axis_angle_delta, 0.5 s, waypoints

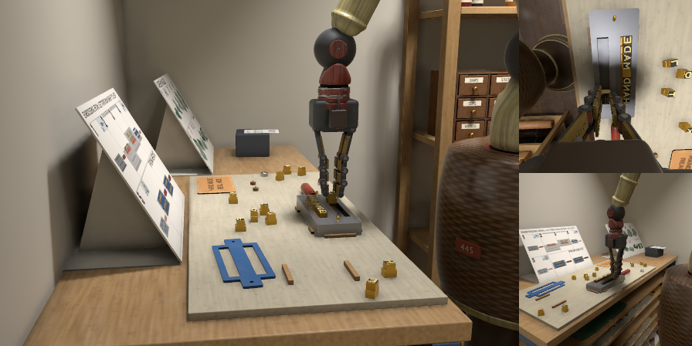R 399 -190 909, 0 0 -100, 92 -39 0, 14. Base. Camera 1088 713 1197, -48 -85 -22, -87 50 -1

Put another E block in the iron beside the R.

position: -0.1 -0.1 -0.6; rotation: -0.97 -0.17 -0.16 0.2; gripper: 1.0
base: 0.0 0.0 0.0
